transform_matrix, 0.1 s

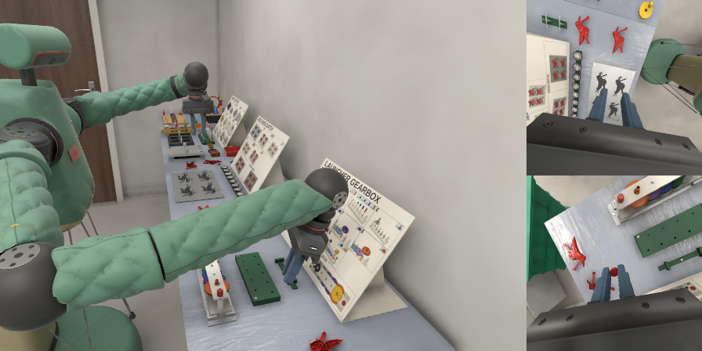R 681 -653 147, -30 5 -95, 20 98 -1, 14. L 567 53 291, 0 0 -100, -100 -3 0, 25. Base. Camera 449 -1209 613, 27 89 -37, 96 -28 3
right matrix: -0.935 0.195 -0.296 0.681 0.190 0.981 0.046 -0.653 0.299 -0.013 -0.954 0.147; gripper: 0.014
left matrix: 0.025 -1.000 -0.001 0.567 -1.000 -0.025 -0.001 0.053 0.001 0.001 -1.000 0.291; gripper: 0.025
base: 0.000 0.000 0.000

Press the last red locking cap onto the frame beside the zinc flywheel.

right matrix: -0.943 -0.135 -0.303 0.638 -0.126 0.991 -0.047 -0.618 0.306 -0.007 -0.952 0.148; gripper: 0.000
